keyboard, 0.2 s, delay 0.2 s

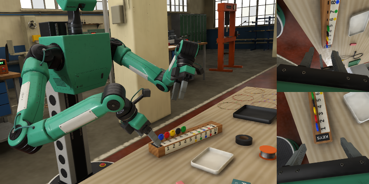R 13 365 790, 49 82 31, 54 0 -84, 92. L 141 267 941, -29 87 -41, 37 -29 -88, 46. Camera 441, -2 24 97, 100 7 0

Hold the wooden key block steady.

R> d5 f8 w3 x3 L> a3 f3 s8 i1 q1 j1 x6
